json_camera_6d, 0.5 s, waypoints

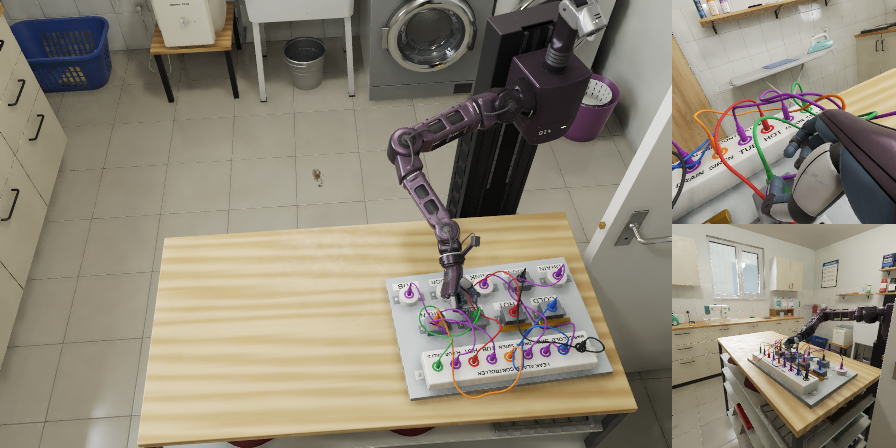R 339 210 1521, 63 77 7, -65 58 -49, 13, tips 14 21 91, 14 58 92, 5 36 62, -8 34 54, -18 33 48. Base. Camera 1427, -3 -61 -79
{"arm": {"position": [0.339, 0.210, 1.521], "rotation": [0.422, -0.265, -0.867, -0.650, 0.579, -0.493], "gripper": 0.013, "thumb": [0.014, 0.021, 0.091], "index": [0.014, 0.058, 0.092], "middle": [0.005, 0.036, 0.062], "ring": [-0.008, 0.034, 0.054], "little": [-0.018, 0.033, 0.048]}, "base": [0.000, 0.000, 0.000]}

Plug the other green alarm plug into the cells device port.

{"arm": {"position": [0.313, 0.153, 1.481], "rotation": [0.421, -0.265, -0.868, -0.649, 0.580, -0.492], "gripper": 0.013, "thumb": [0.015, 0.022, 0.090], "index": [0.014, 0.057, 0.092], "middle": [0.005, 0.036, 0.063], "ring": [-0.008, 0.034, 0.056], "little": [-0.018, 0.033, 0.049]}, "base": [0.000, 0.000, 0.000]}
